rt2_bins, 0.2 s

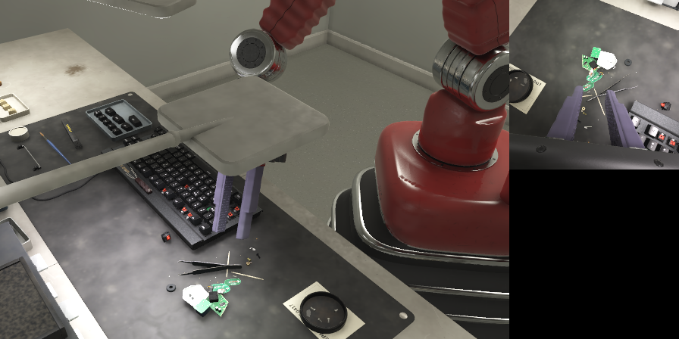R 448 356 82, 9 52 -85, 91 -39 -14, 34. Camera 350 953 651, 8 -80 -60, -99 -11 1

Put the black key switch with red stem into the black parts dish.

0 151 116 127 113 124 105 187
